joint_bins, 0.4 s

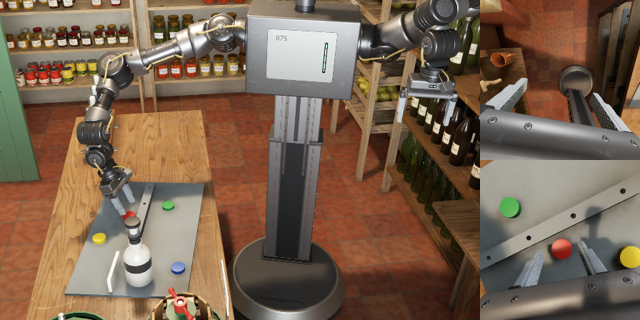R joints 40 71 -71 75 -56 13 7, 385 -545 64, 4 34 -94, 99 -12 0, 61. L joints -31 137 47 120 -72 36 156, 430 343 504, 0 0 -100, 0 -100 0, 110. Torso joints 888. Base. Camera 1719 36 1187, -82 -12 -55, -15 99 1

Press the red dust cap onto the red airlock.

123 118 125 112 135 131 120 141 128 128 128 128 128 128 128 255 128 128 128 128
